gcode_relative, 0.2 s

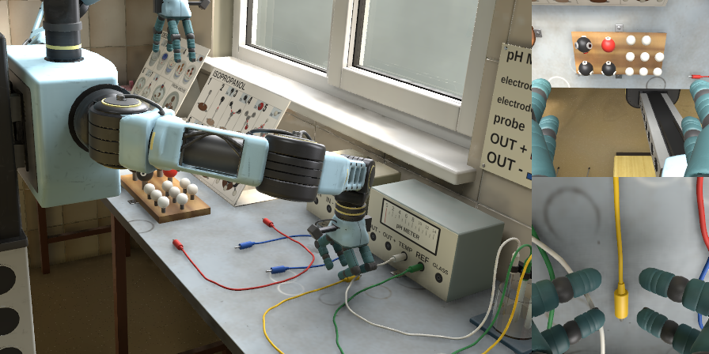R 507 -290 19, 0 0 -100, 2 100 0, 25, tips 19 -21 109, 19 21 109, -19 21 109, -19 -20 109. L 381 265 377, 0 0 -100, 0 -100 0, 112, tips 19 66 131, 19 -66 131, -19 -66 131, -19 66 131. Base. Camera -249 -1173 663, 50 79 -36, 85 -52 5

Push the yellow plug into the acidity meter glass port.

T1 G91 G1 X0.1 Y0.3 Z-3.9
